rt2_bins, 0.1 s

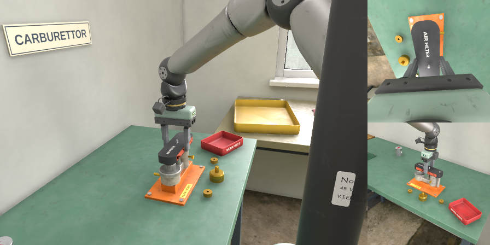R 371 490 125, 0 0 -100, 0 100 0, 54. Camera -312 202 482, 87 33 -36, 35 -94 -3

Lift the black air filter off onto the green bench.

0 128 128 128 128 128 128 154
